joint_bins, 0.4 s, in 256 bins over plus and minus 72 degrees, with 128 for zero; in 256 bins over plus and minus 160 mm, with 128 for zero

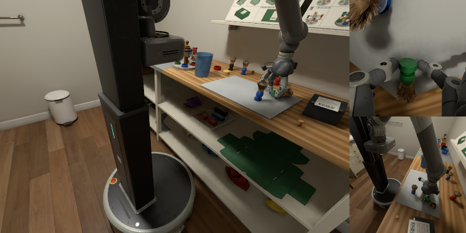R joints 32 53 2 89 -13 38 -87, 602 -318 885, 7 -5 -100, 64 77 1, 33, tips 0 -29 176, 30 116 164, 0 28 178, -30 117 163. Torso joints 863. Base. Camera -310 -583 1226, 54 64 -55, 77 -63 3

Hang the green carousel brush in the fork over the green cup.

128 123 128 128 126 135 126 30 128 128 128 128 128 128 128 128 128 128 128 128 128 128 128 128
